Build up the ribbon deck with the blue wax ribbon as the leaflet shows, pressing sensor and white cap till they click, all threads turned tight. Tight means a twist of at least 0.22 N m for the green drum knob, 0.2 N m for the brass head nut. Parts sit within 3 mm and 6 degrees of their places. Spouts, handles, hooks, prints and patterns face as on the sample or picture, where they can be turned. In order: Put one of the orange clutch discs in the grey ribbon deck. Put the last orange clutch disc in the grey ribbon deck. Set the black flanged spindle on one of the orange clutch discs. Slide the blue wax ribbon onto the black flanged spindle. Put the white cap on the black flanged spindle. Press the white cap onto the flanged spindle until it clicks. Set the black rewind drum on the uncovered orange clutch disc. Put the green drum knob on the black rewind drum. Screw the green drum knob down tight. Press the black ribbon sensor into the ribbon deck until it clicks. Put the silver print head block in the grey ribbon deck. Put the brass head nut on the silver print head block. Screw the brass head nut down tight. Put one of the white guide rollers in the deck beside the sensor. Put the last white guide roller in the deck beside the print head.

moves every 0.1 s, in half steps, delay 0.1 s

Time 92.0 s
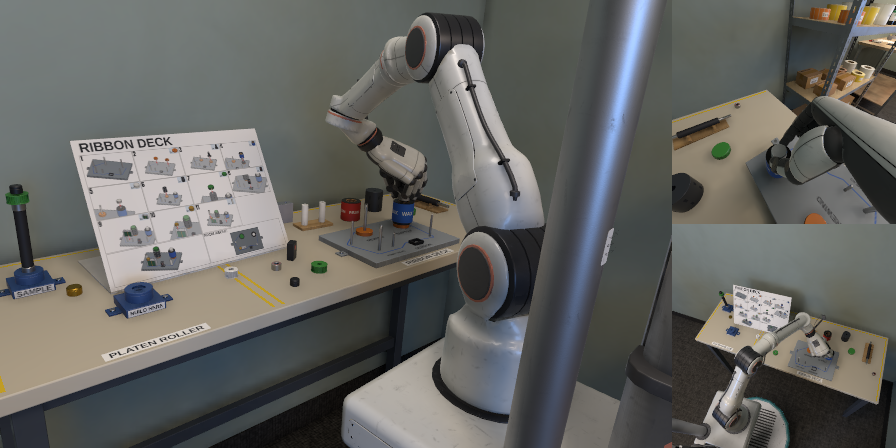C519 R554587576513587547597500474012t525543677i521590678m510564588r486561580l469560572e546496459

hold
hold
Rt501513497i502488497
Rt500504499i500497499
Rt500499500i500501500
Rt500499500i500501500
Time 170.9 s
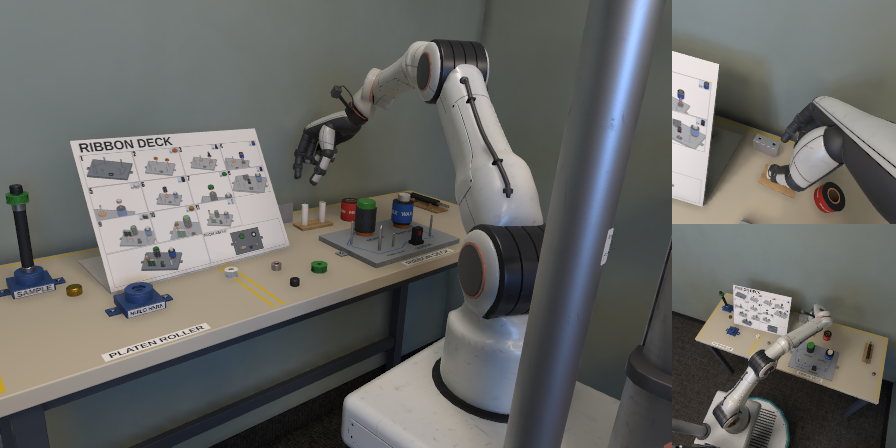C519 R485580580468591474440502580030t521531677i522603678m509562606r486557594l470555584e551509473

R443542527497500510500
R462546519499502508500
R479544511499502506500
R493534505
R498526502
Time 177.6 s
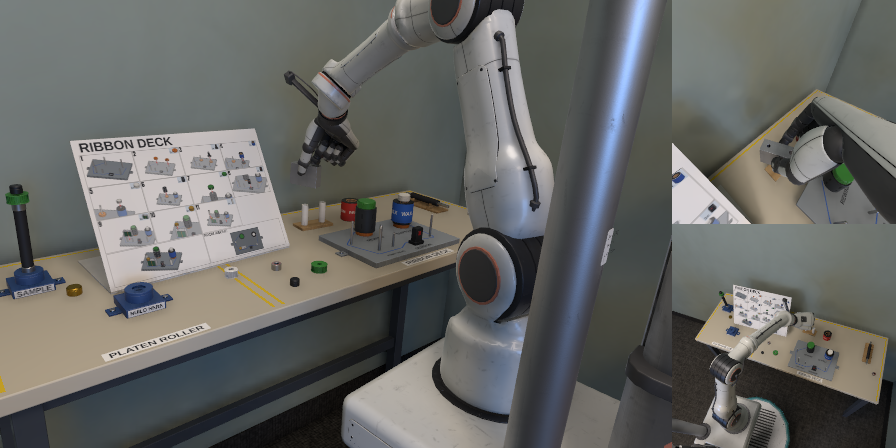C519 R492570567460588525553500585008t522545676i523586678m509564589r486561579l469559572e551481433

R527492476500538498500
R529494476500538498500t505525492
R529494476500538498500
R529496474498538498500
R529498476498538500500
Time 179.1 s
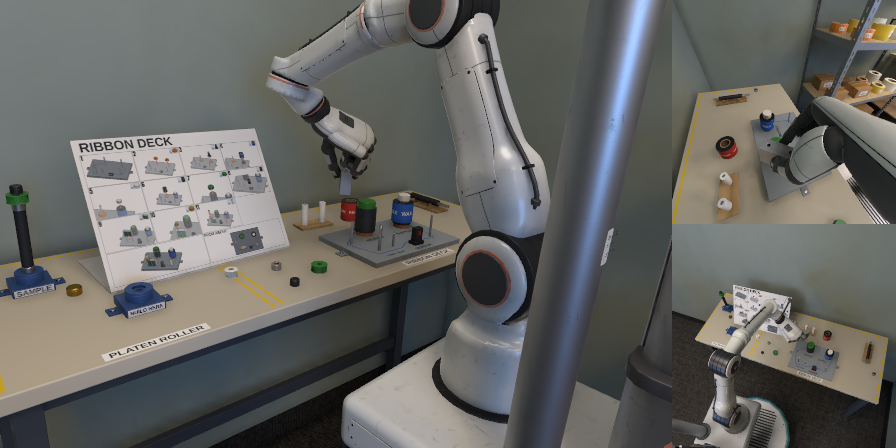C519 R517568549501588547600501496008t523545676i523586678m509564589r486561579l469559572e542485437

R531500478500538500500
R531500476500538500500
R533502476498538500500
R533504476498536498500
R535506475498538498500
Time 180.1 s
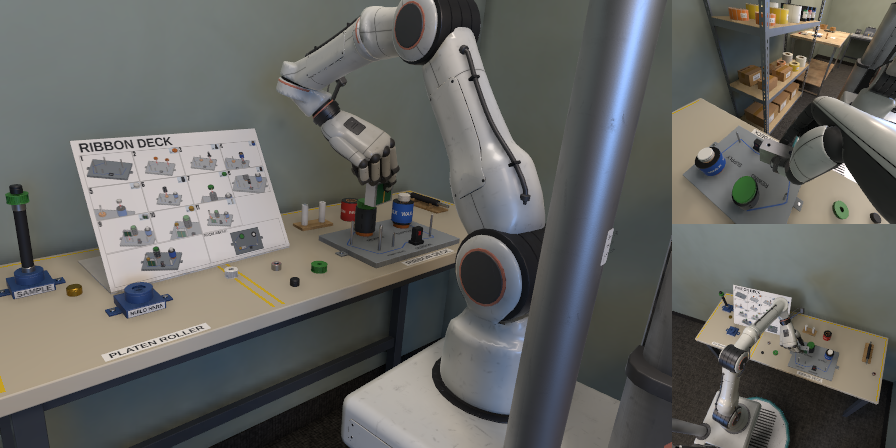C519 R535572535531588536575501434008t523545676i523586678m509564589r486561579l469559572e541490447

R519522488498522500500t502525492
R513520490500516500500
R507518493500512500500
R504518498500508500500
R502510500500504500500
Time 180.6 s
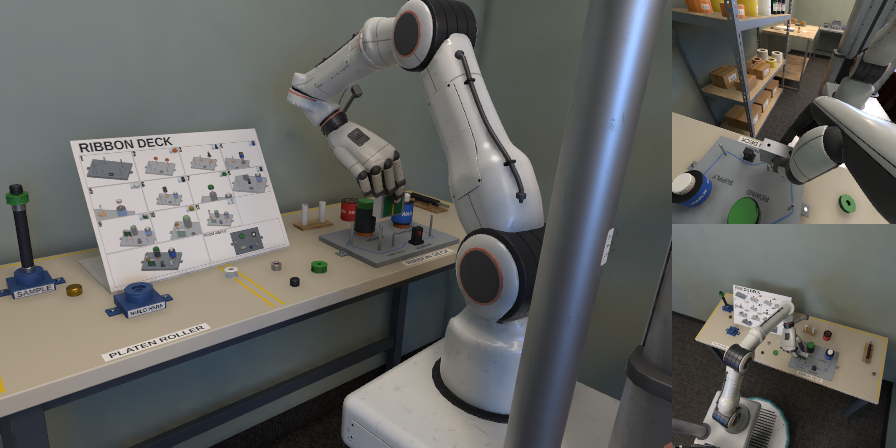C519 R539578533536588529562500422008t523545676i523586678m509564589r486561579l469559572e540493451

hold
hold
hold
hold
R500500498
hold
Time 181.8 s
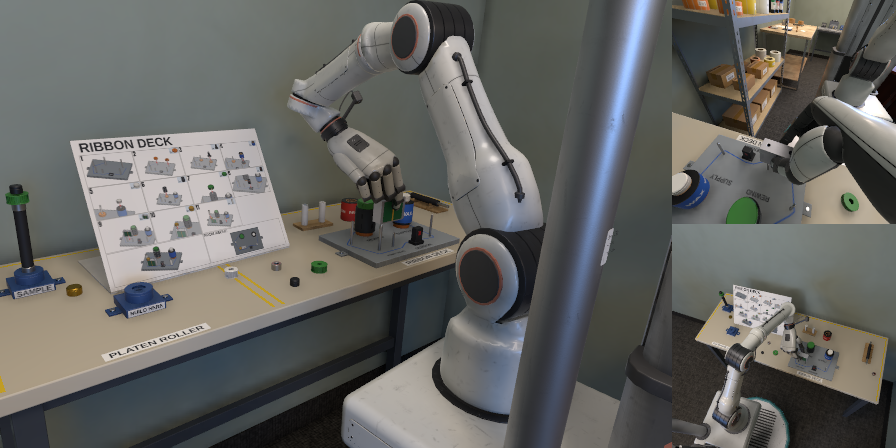C519 R539581532536589529563500422008t523545676i523586678m509564589r486561579l469559572e540493451

R502506498500498500500
R502508498
R502508498
R500508498
R500508498
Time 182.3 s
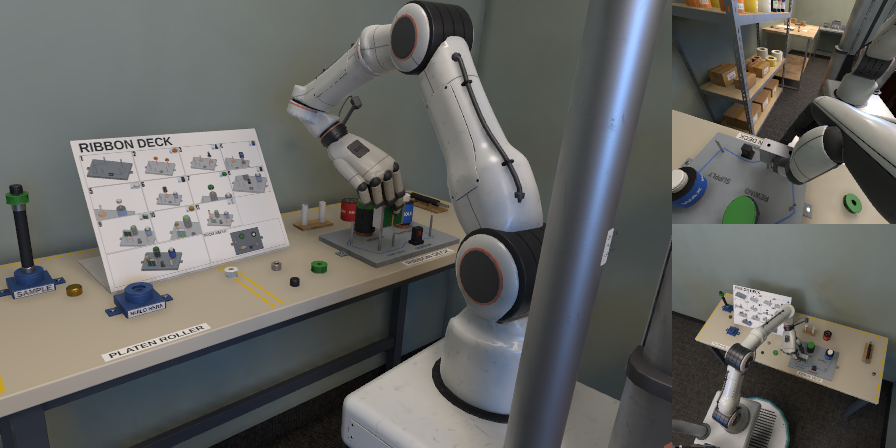C519 R539583532536588529563500423008t523545676i523586678m509564589r486561579l469559572e540493452

R500508498
R502508498
R502498498
hold
hold
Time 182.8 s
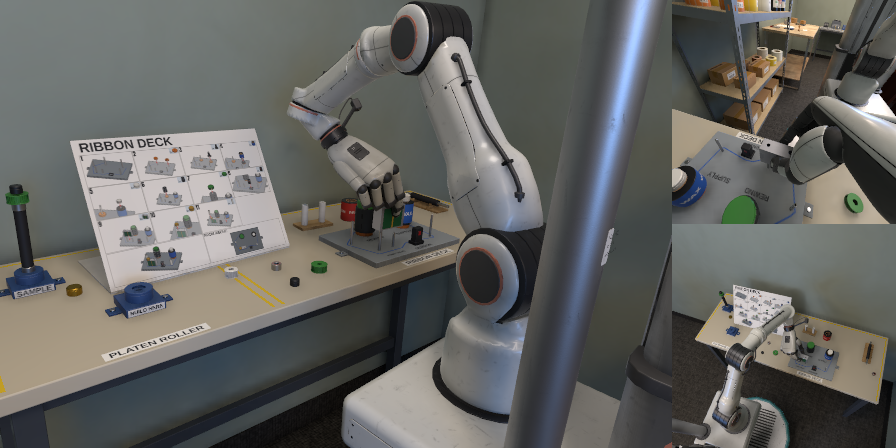C519 R539584532536589529563500423008t523545676i523586678m509564589r486561579l469559572e540493452

hold
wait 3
R501496496
R503498494
hold
hold
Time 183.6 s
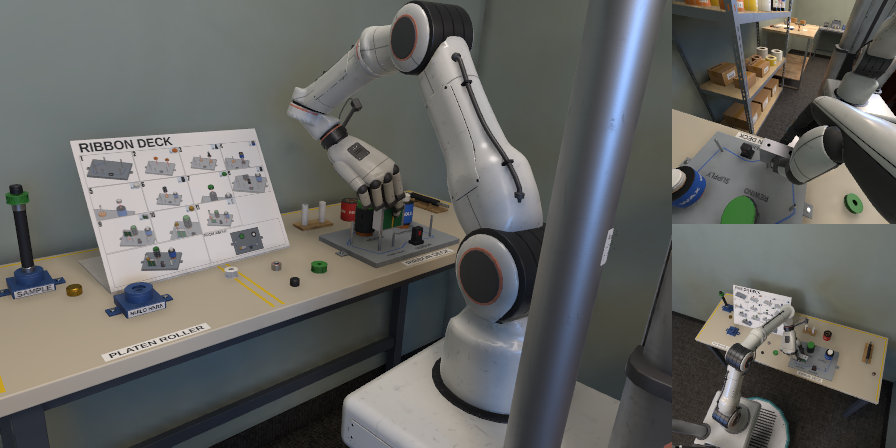C519 R540584532536589530563500423009t524545676i523586678m509564589r486561579l469559572e540493451

R500498502
R497498504
hold
hold
R502502498
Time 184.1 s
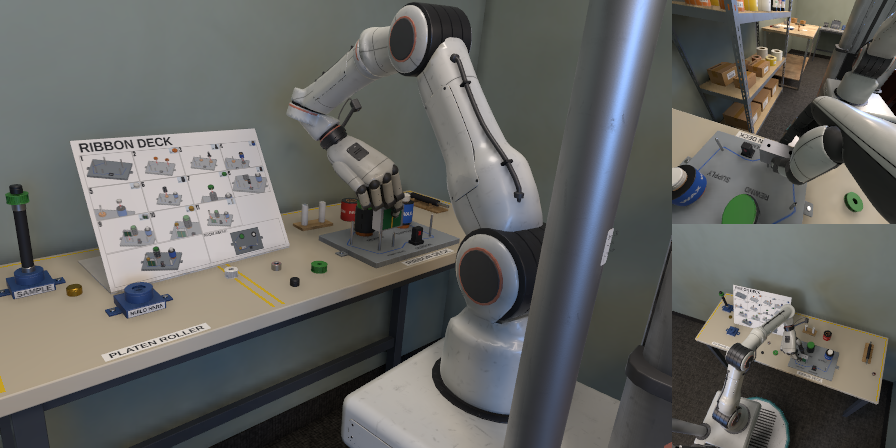C519 R539585533536589529563500423008t522545676i523586678m509564589r486561579l469559572e539494452

R503506496
hold
hold
hold
hold
R500500500
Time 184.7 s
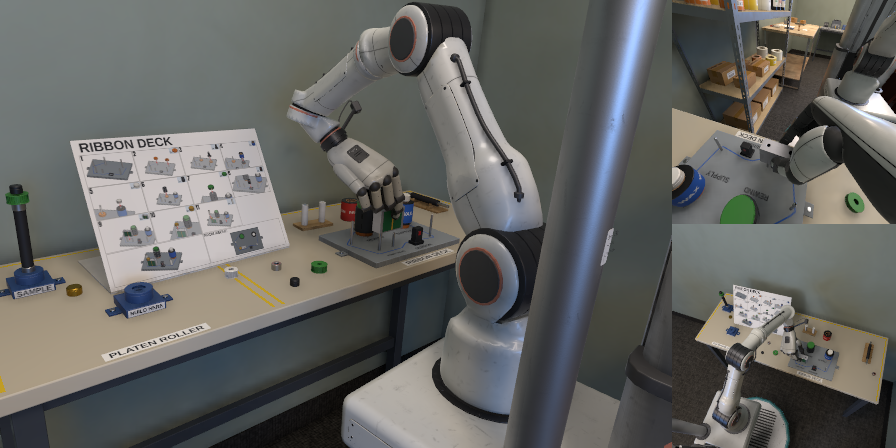C519 R539586532536589529563500423008t523545676i523586678m509564589r486561579l469559572e540494452

R500504500
R502506498
R502506498
R502506498
R500506498
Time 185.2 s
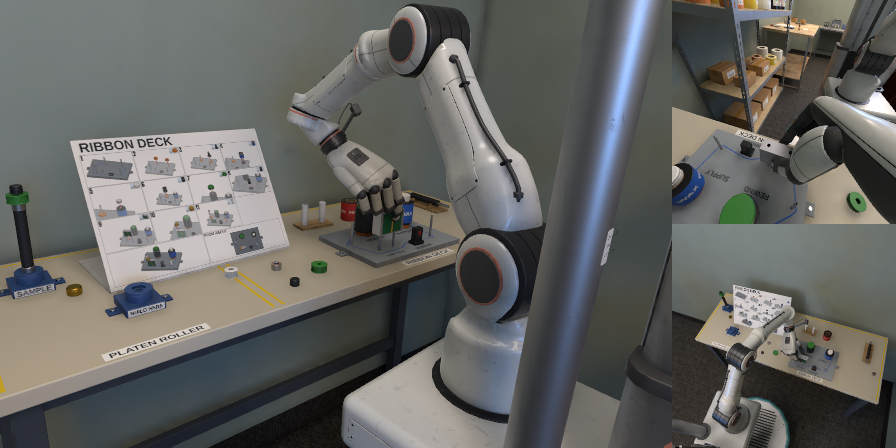C519 R539588532536588529563500423008t523545676i523586678m509564589r486561579l469559572e539494453

R500506498
R500508498
R502506498
hold
hold
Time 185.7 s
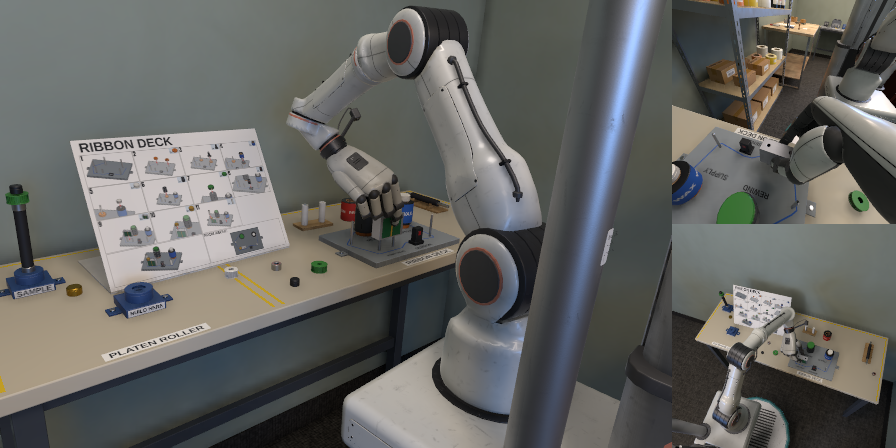C519 R539590532536589529563500423008t523545676i523586678m509564589r486561579l469559572e539495453

R502510498
R500522498
R500528498
R502528498
R502524498
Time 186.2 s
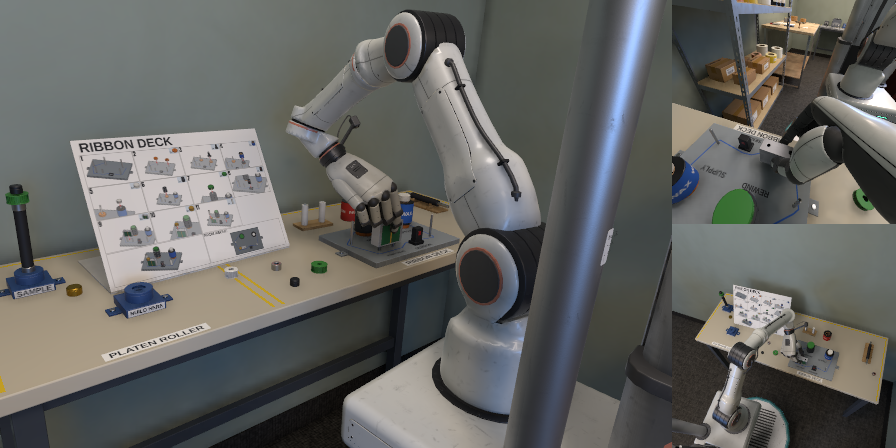C519 R539596532536588529563500423009t523545676i523586678m509564589r486561579l469559572e538496455

R500516498
R500506498
hold
R502502498
hold
Rt501519494i502482494
R502504498t500506498i500494498
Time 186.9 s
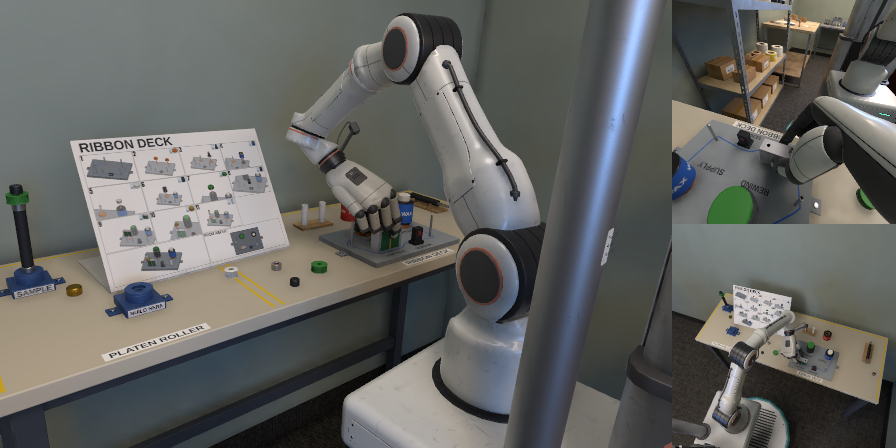C519 R539598532536588530563500423009t523545676i523586678m509564589r486561579l469559572e537497456

Rt500499500i500501500
Rt500499500i500502500
Rt500499500i500502500
Rt500499500i500502500
R502494498t500495500i500506500m500499502r500499502l500499502
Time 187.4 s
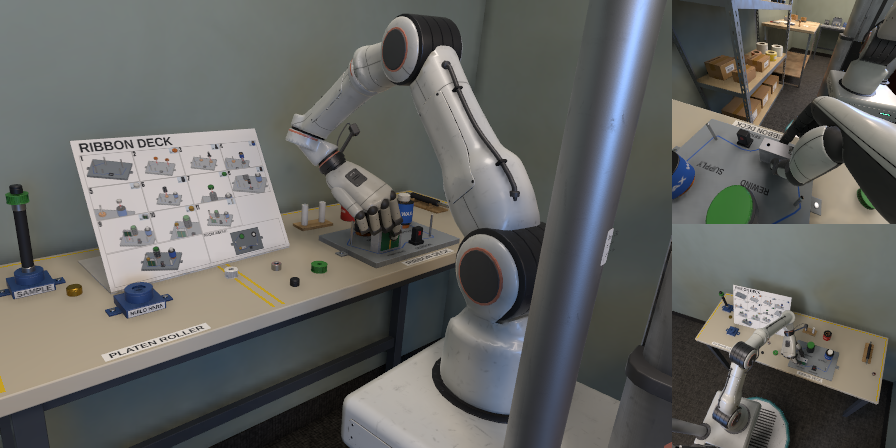C519 R539599532536589529563500423013t523542677i523588678m509564589r486561579l469559572e537497456

R502476498t499488500i499511500m500501505r500496504
R502454498500496500500t499490500i499510500m500499506r500497509l501497507
R499432496498486502500t499495500m500497511r500499506l501499504
R497418494498476502500m499498511r500500504l502497505
R493414491496468502500r500500503l501498504
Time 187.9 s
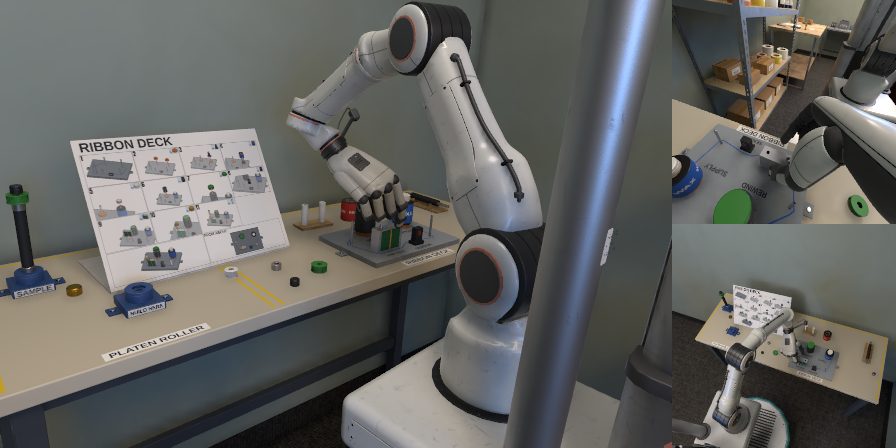C519 R539585532531589532571500430027t522532677i522600678m509561601r486557587l469556579e541491449

R486418488494464503500m500500503l501498504
R476426483494464503500m500500502r500500503
R463436478494464503500r500500503l500500502
R455452476496464501500r500500503l500501502
R450466472496464501500r500500503
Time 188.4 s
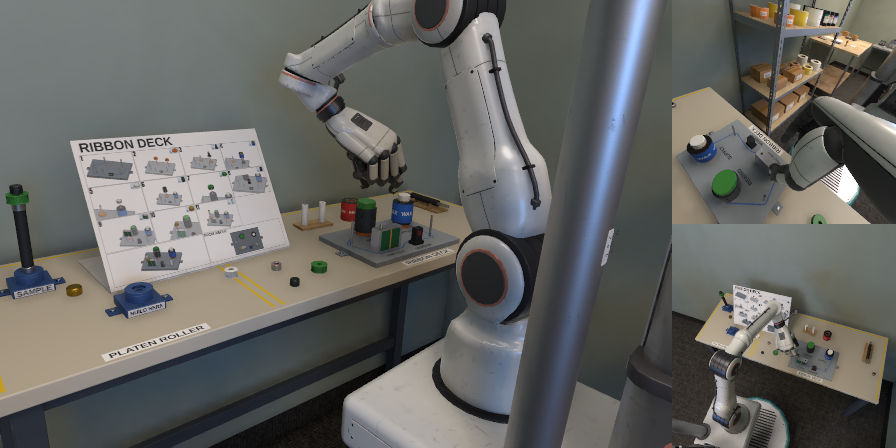C519 R528566527515592536592500461027t522532677i522600678m509561605r486557593l470555584e546482433

R446480469494464503500
R444488469492464503500
R446496469492464501500
R448498468494464501500
R450498468494464501500
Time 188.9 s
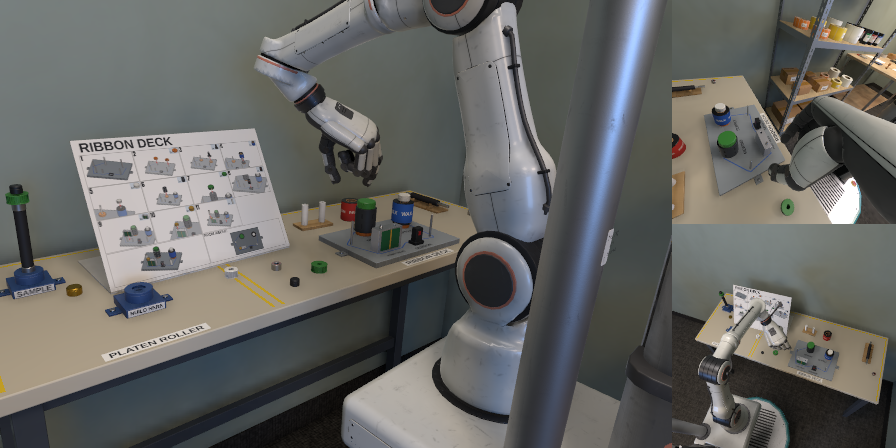C519 R514564519503594533600499492027t522532677i522600678m509561605r486557594l470555584e548479424

R452498468494464501500
R453498466492462501500
R453498464492462501500
R455498465494464501500
R455498465494464499500
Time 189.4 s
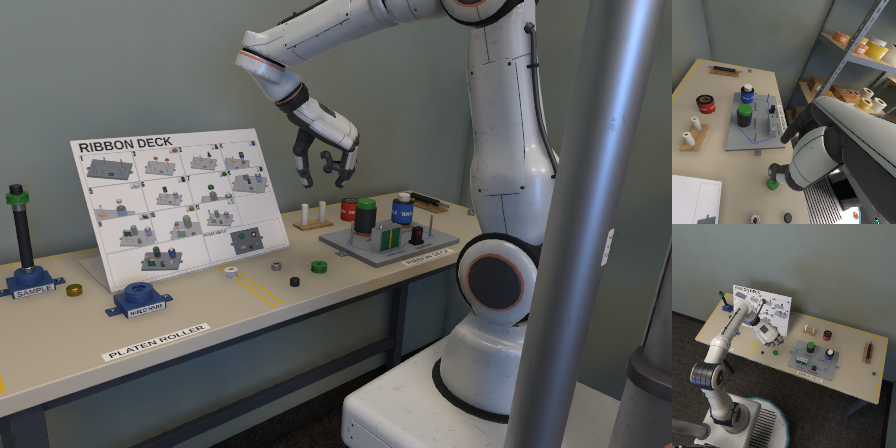C519 R498564509493596526595499530027t522532677i522600678m509561605r486557594l470555584e551477417

R457498465494464499500
R459498465494464499500
R459498465494462499500
R460498467494462499500
R459498465494464497500
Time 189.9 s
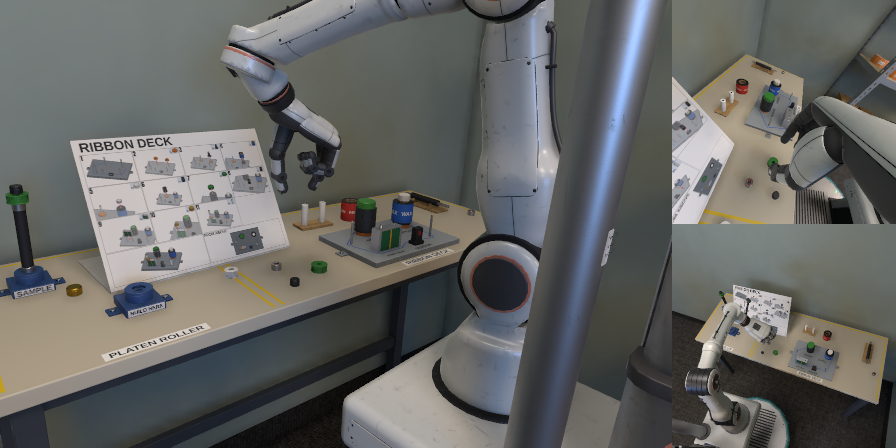C519 R487564500488598517581499559027t522532677i522600678m509561605r486557594l470555584e555476412

R459496465494464497500
R459498465494462497500
R461498465496464497500
R459498463496464497500
R463498466496466497500
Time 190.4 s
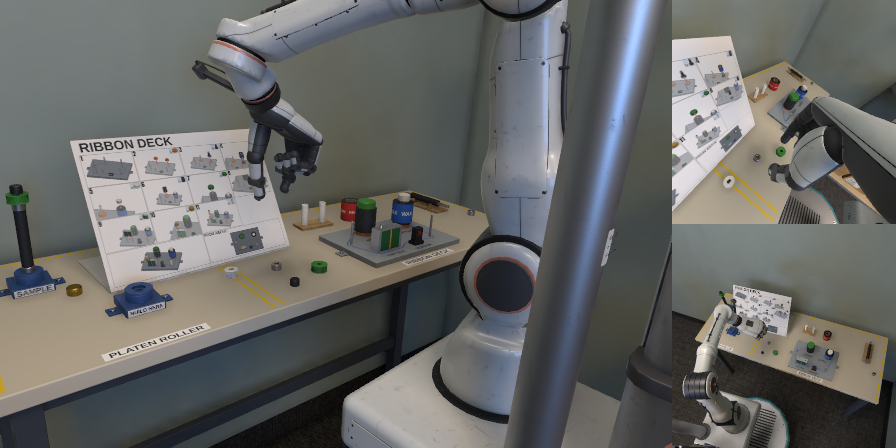C519 R475564490489599508556499583027t522532677i522600678m509561605r486557594l470555584e558475409

R479498480498478498500
hold
R502498500
hold
hold
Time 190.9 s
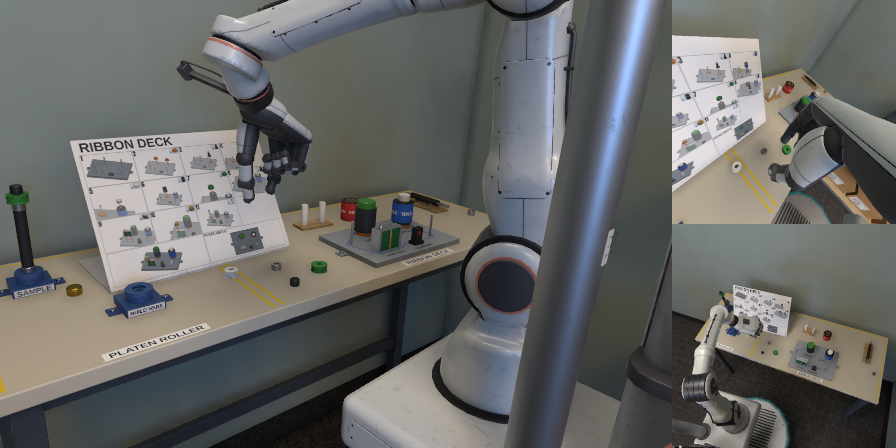C519 R472564487489599506548500588027t522532677i522600678m509561605r486557594l470555584e559475408

hold
R502500502
hold
R502500502
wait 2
R502498500
R493498491500492498500
R475498477498476496500
R462498467497466494500
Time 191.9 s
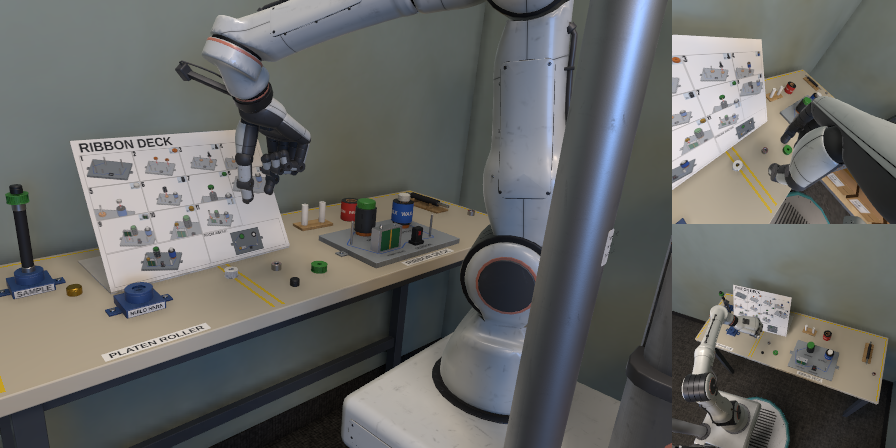C519 R470564485490599504541500591027t522532677i522600678m509561605r486557594l470555584e559475408

R457498465499462494500
R455498465499462494500
R458498467497464494500
R456498467497464494500
R454498470499462496500
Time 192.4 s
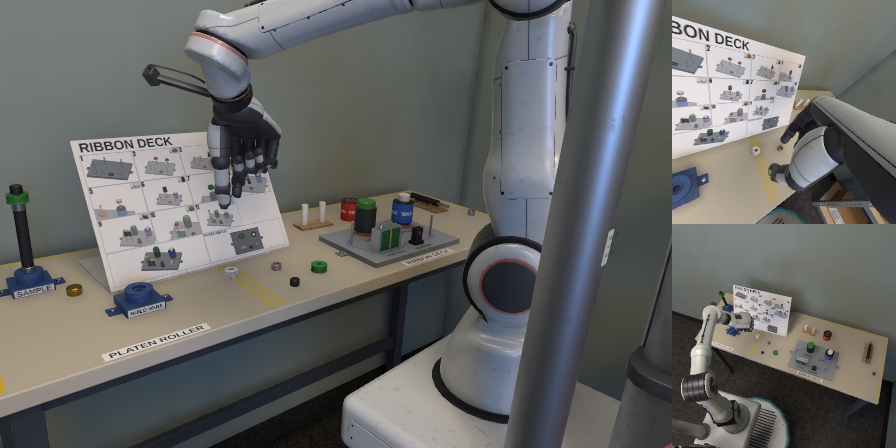C519 R457564476496600501507500600027t522532677i522600678m509561605r486557594l470555584e558475408

R454498470499462496500
R452498470499462496500
R452498472501464496500
R450498474501464496500
R448498474501462496500
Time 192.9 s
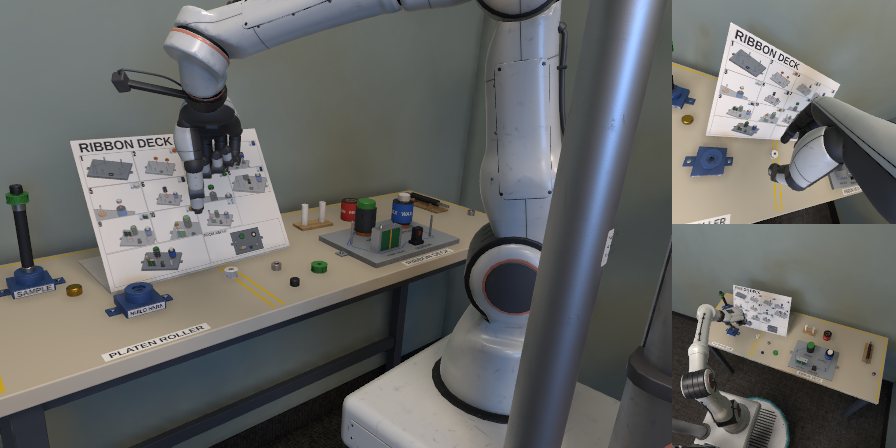C519 R444564468502600501472500596027t522532677i522600678m509561605r486557594l470555584e554476408

R447498478501464496500
R445496481501464496500
R445496483501462496500
R444498485504462498500
R442498487504464498500
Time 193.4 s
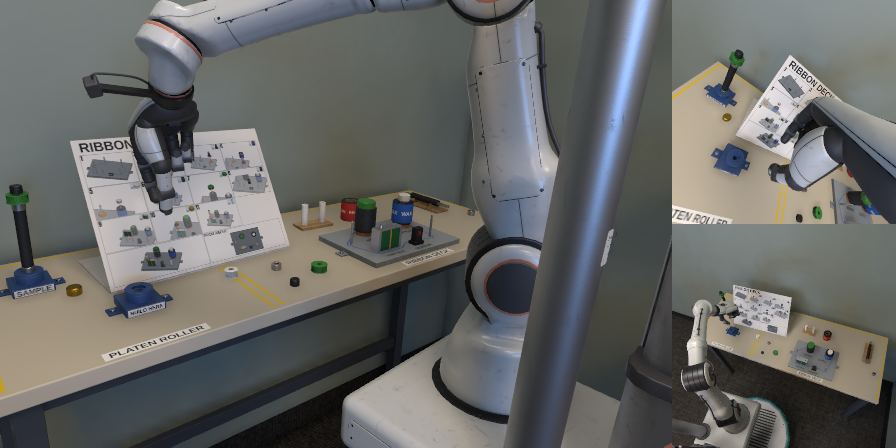C519 R429564463508600505440501580027t522532677i522600678m509561605r486557594l470555584e546477410

R440498489504464498500
R441498493504464498500
R441500497504464499500
R440502502504464499500
R438508502506462499500
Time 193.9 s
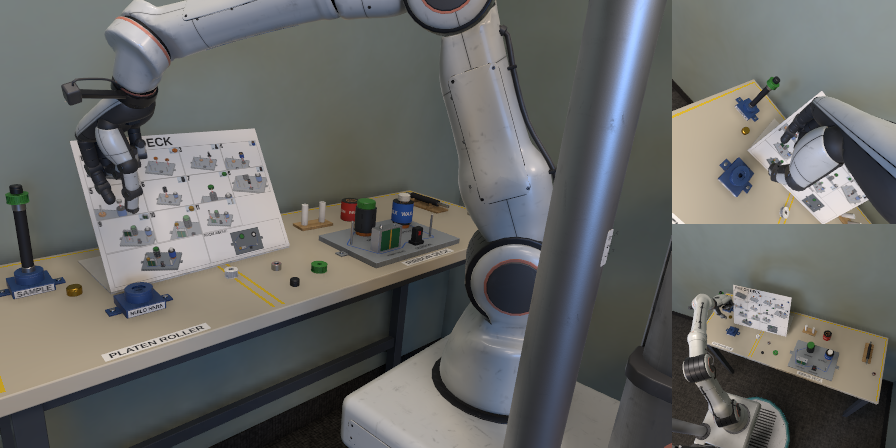C519 R412565461510599512416501555027t522532677i522600678m509561605r486557594l470555584e535481413

R438516502506462499500
R442528501506462501500
R448538503504464501500
R456548502504464501500
R462558503506464501500
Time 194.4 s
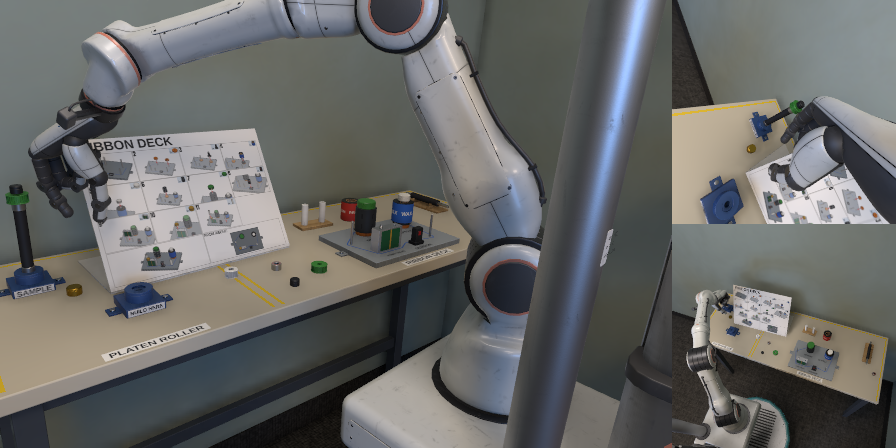C519 R396574462506598521403502522027t522532677i522600678m509561605r486557594l470555584e523487417

R472568502506464503500
R482570500504466503500
R490566501504470503500
R494560503504474503500
R498548502502480502500
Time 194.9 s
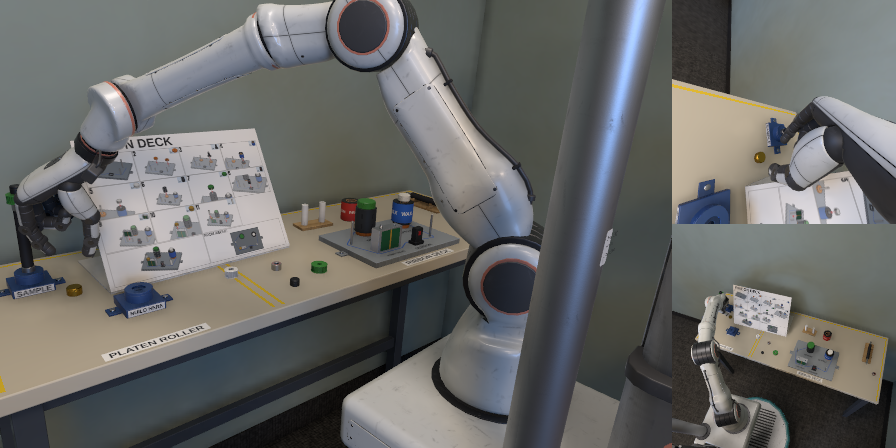C519 R390592462499596527400501492027t522532677i522600678m509561605r486557594l470555584e516493421

R502540502500486502500
R504534499500490502500
R504526501500492502500
R502514502
hold
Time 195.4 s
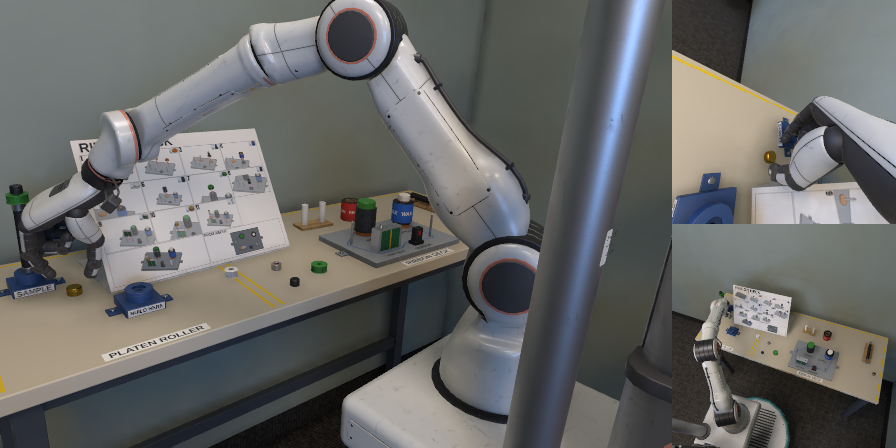C519 R389601462495596528402500482027t522532677i522600678m509561605r486557594l470555584e514495423

hold
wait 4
R502496498
hold
hold
hold
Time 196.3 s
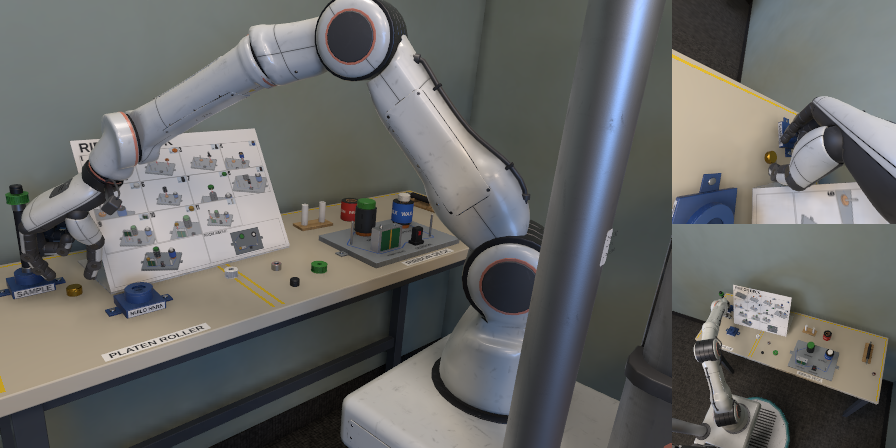C519 R389601462495596528402500483027t522532677i522600678m509561605r486557594l470555584e514495423

R502500502t499505500i499495500
R502504504500498500500
R503506506t500501500i500499500
R503508506500498500500t501506499i501493499m500500499r500500499l500500499
R503508506t500501500i500498500m500500501r499500500l500500501
R503508506500498502500t501507498i501492498m500500499r500500499l500500499
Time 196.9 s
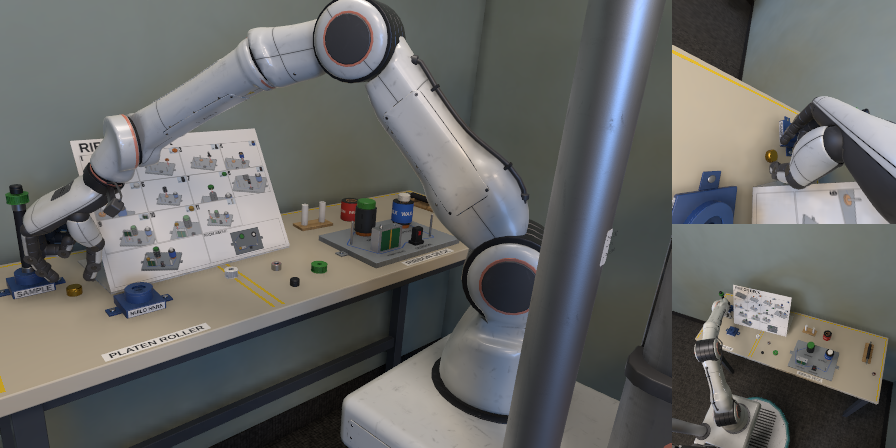C519 R389603463495596528402501481019t522538676i522595678m509561605r486557594l470555584e513496424

R501506504500498502500t501515496i502485496m500500496r500500496l501501497
R502508504500498500500t499499500i499501500m500501501r500500501l501500500
R502508502500498500500t499494502r500500501
R502508502
R502508502i499504501l500500501
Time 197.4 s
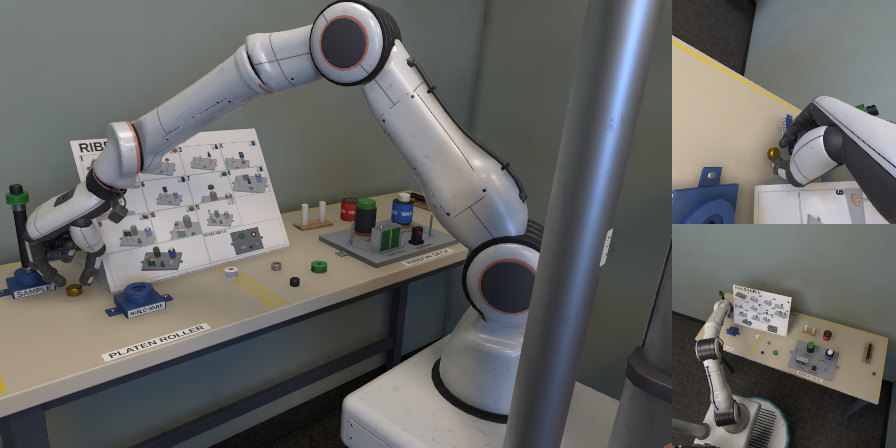C519 R389606464494596528402500480016t521540676i522593678m509562605r486557593l470555584e512497425

R502510500
R502510500
R502508500
R502508500
R502498500
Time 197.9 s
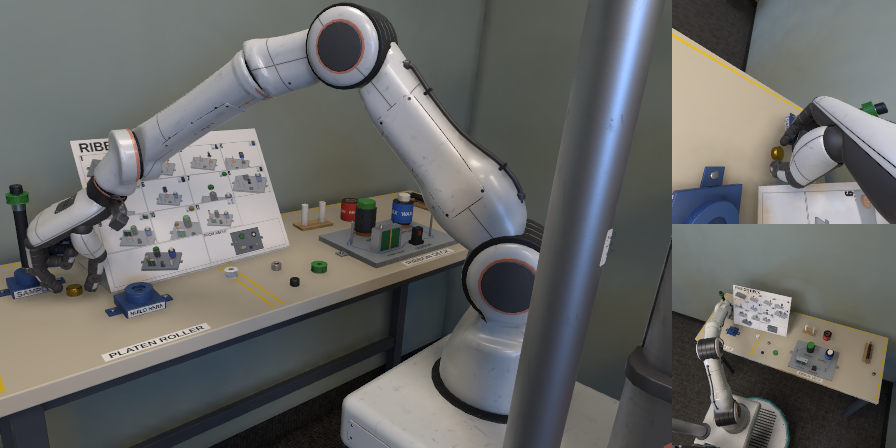C519 R389608464494596528402500480020t521538677i521595678m509562606r486557594l470555585e511498425

hold
hold
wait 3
Rt501504500i500497500
R504498499t500506500i500495500
Rt500507500i500494500
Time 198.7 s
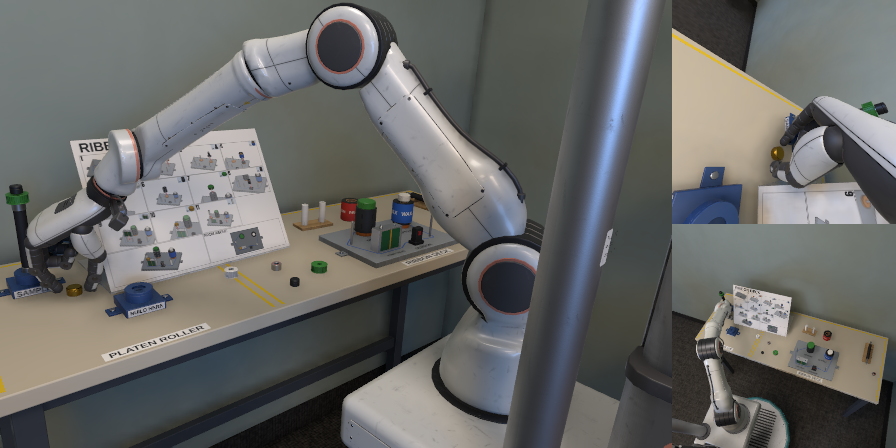C519 R389608464494596528402500480014t521541677i522592678m509562606r486557594l470555585e511498425

Rt500506500i500494500
Rt501505500i501494500
R502498500t501502500i501494500
Rt501505498i501494498m500500499
Rt501510497i502490497m500500495r500501496l500501497
Rt501517495i502485495r500500496l501501496
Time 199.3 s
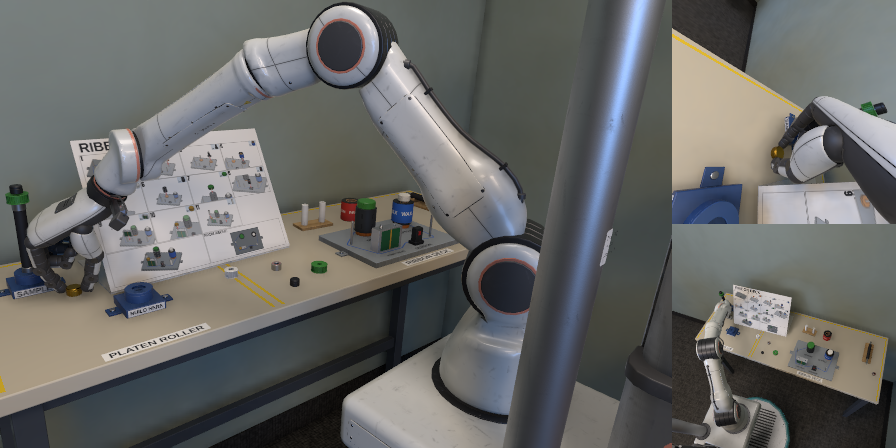C519 R389608464494596528402500480009t521544677i522587678m509562605r486557593l470555585e511498425

Rm500500495r500500496
Rm500500496r500500496l501501496
Rm500500496r500500496
Rm500500496r500501496l501501497
R502494502m500500496r500501496l500501497
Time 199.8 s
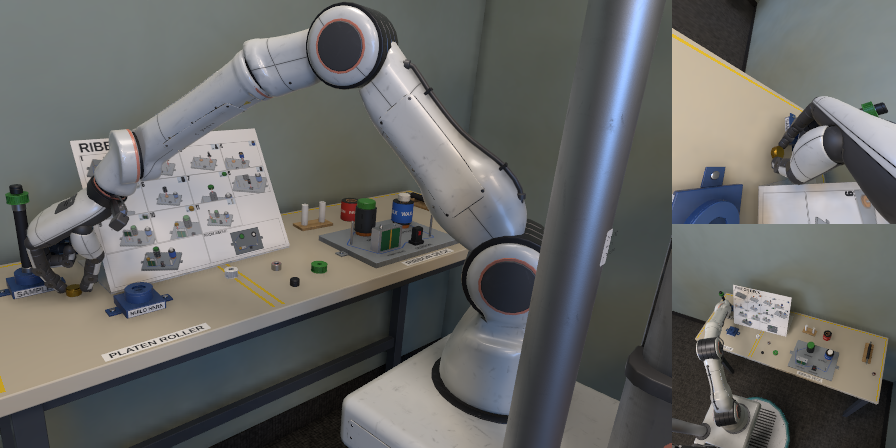C519 R389608464494596528402500479008t521545676i522587678m509563598r486557587l470557578e511498425

R504478501m500500496r500501496l500501497
R506456499m500500496r499501496l500501497
R512432498m500500496r499501497l500501497
R522416499500502500500m500500496r499501497
R544412498
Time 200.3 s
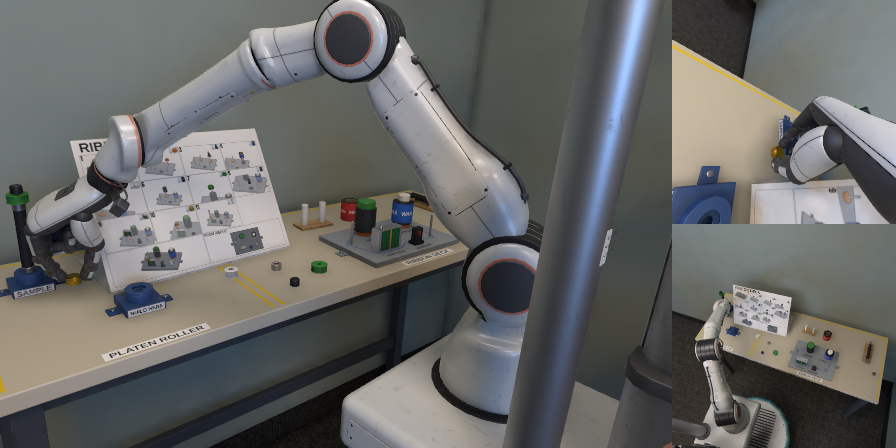C519 R391598464494596528402500480008t521545676i522587678m509563592r486559581l469559574e517493423

R568420497m500501498r500502499l500500499
R588438497500502498500
R602458497
R608480496500502498500
R611492500
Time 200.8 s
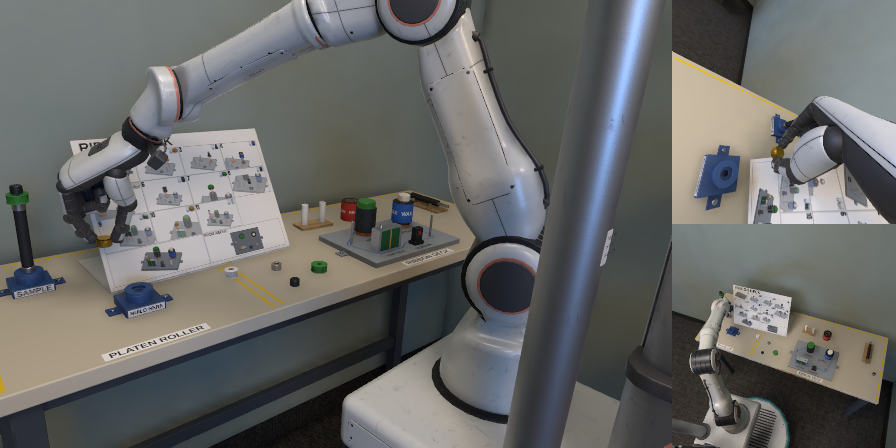C519 R412581463494596528402499481009t521545676i522587678m510564589r486560580l469559572e539480417

R612500510499502496500
R611502520499504496500
R609502531
R606500541
R601500550499502496500
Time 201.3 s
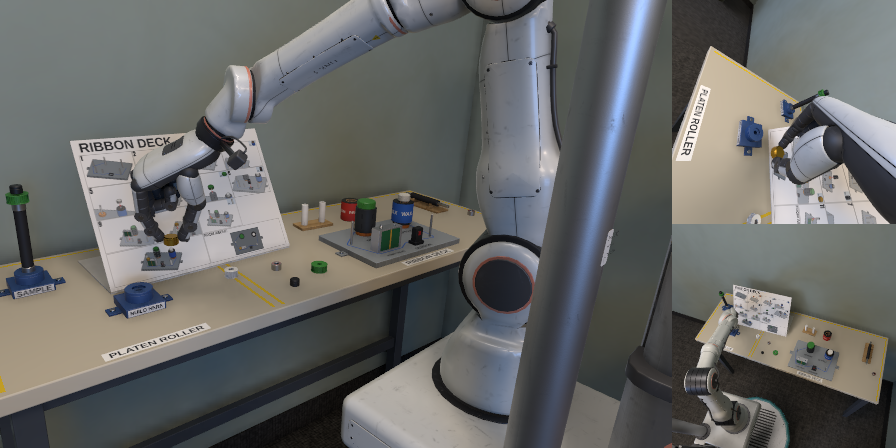C519 R441581467494596528401499483009t521545676i522587678m510564589r486560580l469559572e559475410

R598502556499504496500
R595502563
R593502567500504498500
R588502572
R586502574499504496500
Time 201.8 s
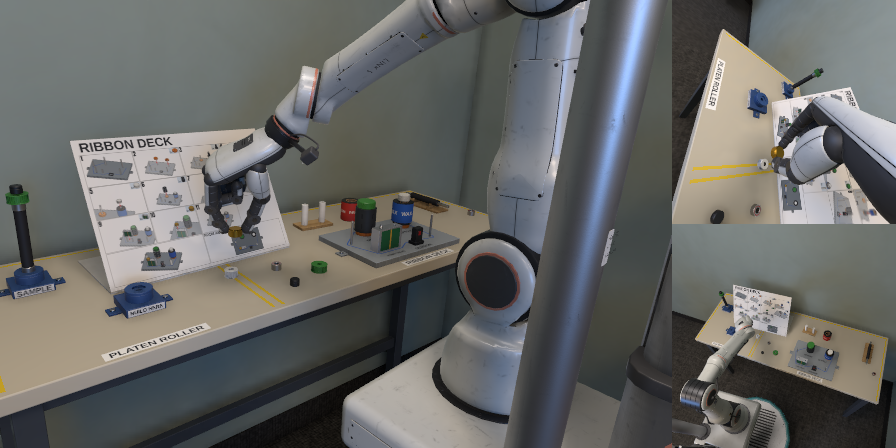C519 R466581483494596528401498486009t521545676i522587678m510564589r486560580l469559572e566475405

R586500576
R586500576
R586500574501504496500
R588502572
R589502569
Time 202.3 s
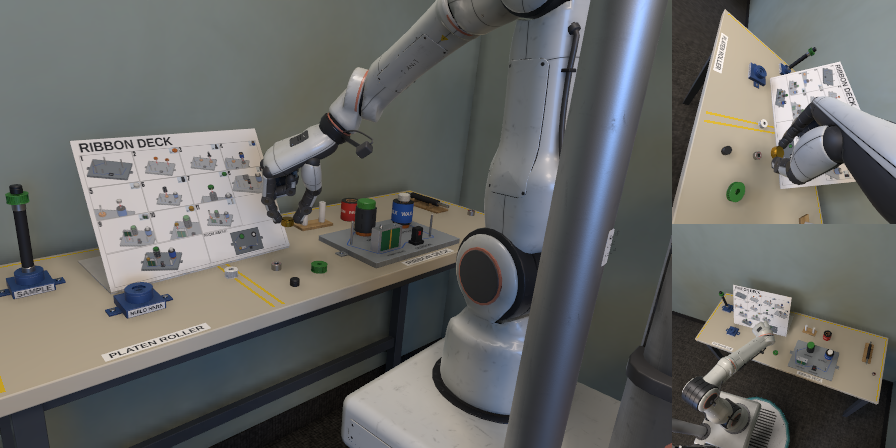C519 R489581502496596528401499488009t521545676i522587678m510564589r486560580l469559572e565475409

R591502567500502498500
R593500563500504498500
R596500558
R596500554501502496500
R593502547
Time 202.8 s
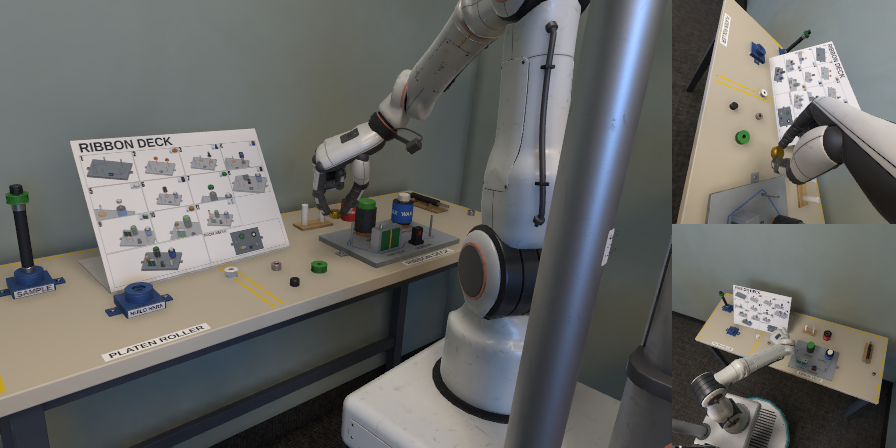C519 R516581520496596528401499490009t521545676i522587678m510564589r486560580l469559572e565476417

R584502540499504496500
R575506535
R558512527
R545518521
R528522513
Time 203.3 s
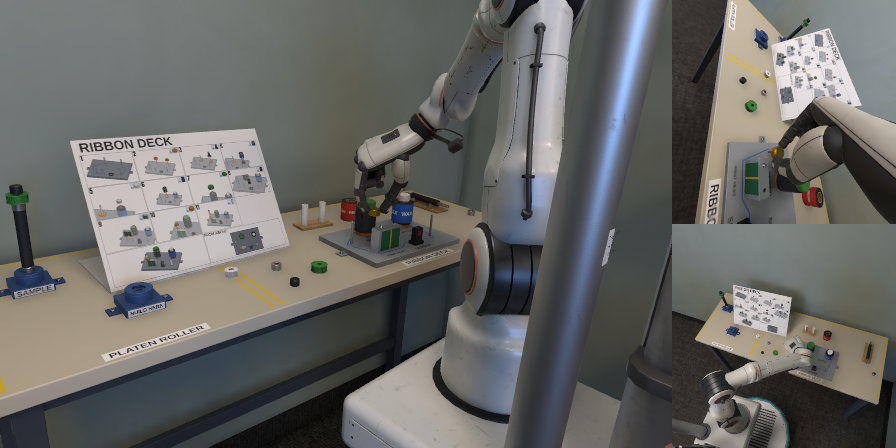C519 R533583528497596528400499491009t521545676i522587678m510564589r486560580l469559572e567477425

R515520506
R506512501
hold
hold
hold
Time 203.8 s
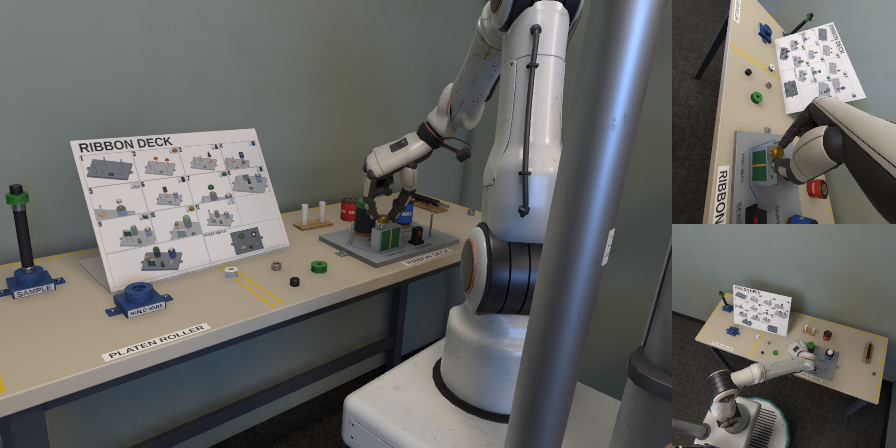C519 R537586530498596528400500491009t521545676i522587678m510564589r486560580l469559572e568478426

hold
hold
R498498498
hold
hold
R500500498
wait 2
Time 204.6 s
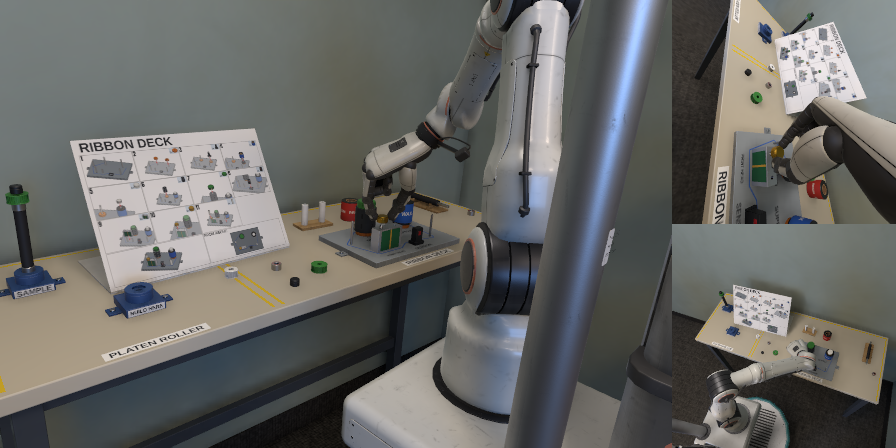C519 R536587529498596528400500491009t521545676i522587678m510564589r486560580l469559572e567478426

R500502500500490500500
R500504502500480502500
R500508502500484500500
R500508500
R500508498
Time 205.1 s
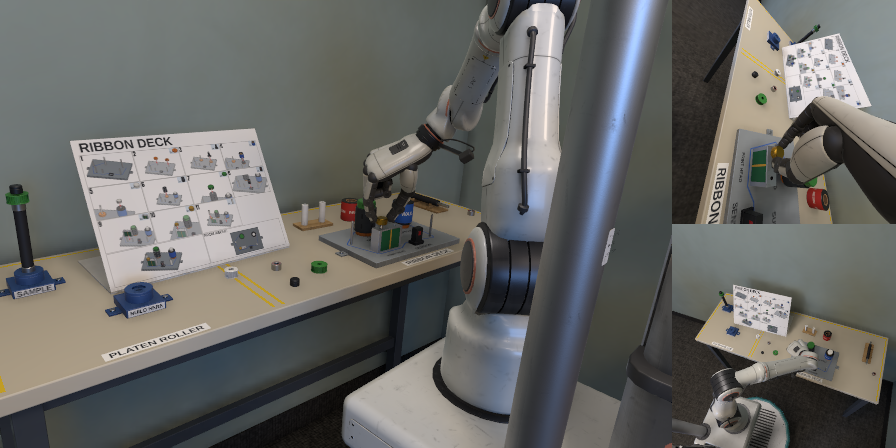C519 R536588530495596527402500481009t521545676i522587678m510564589r486560580l469559572e568479431

R500508500
R500508500
R500508498t503515496r500501499
hold
R500498498
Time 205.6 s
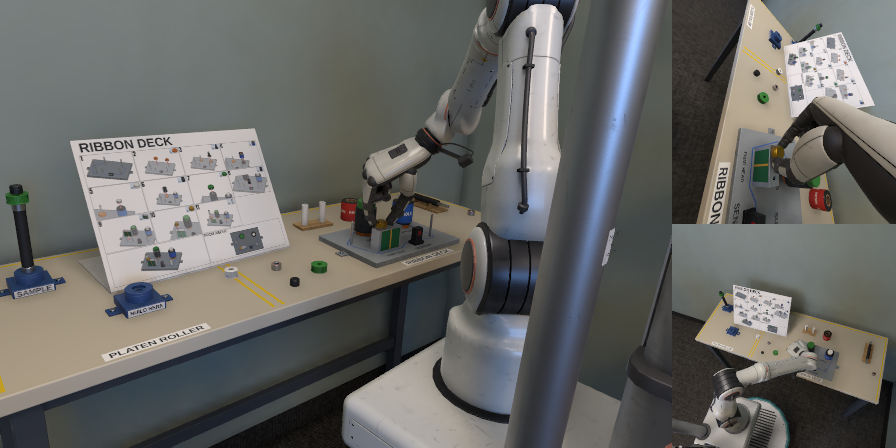C519 R536590530495596528402500481009t521545676i522587678m510564589r486561579l469559572e568479431

hold
hold
hold
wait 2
R500500498500514502500
R498500498500530502500
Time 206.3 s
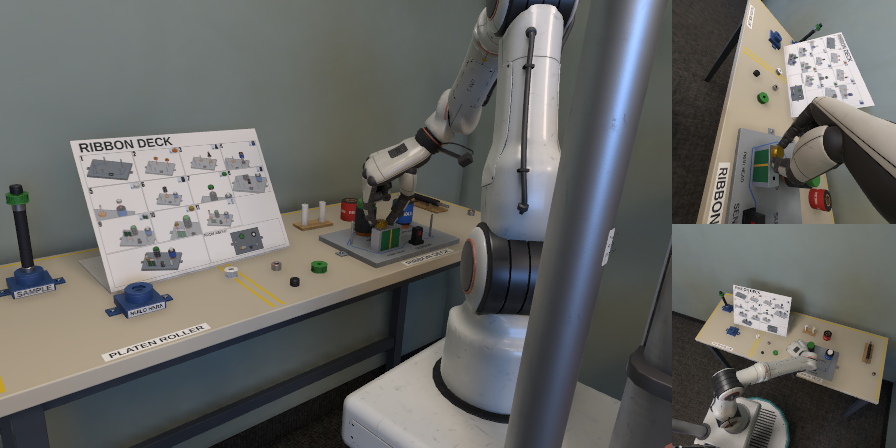C519 R536590530495596528401499485009t521545677i522587678m510564589r486561579l469559572e568479430

R498498496502536500500
R498500496502536500500
R498500498502536500500
R498498498502536500500
R498498498502536500500
